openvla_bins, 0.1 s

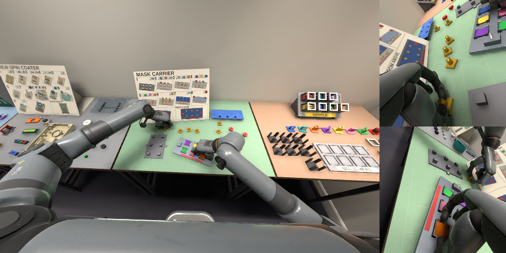R 64 153 653, 0 63 78, -86 -40 32, 15, tips 16 24 108, 26 67 109, 6 44 65, -13 42 57. L -149 8 772, 0 62 79, -93 28 -22, 0, tips 17 -34 107, 25 -56 109, 6 -45 64, -14 -43 56. Base. Camera 618, 0 -62 -78

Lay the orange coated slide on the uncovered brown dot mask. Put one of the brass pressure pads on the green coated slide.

128 128 127 128 128 128 41 128 128 128 128 128 128 128 128 129 128 128 129 128 128 128 128 128 128 0 128 128 128 128 128 128 128 128 128 128 128 128 128 128 128
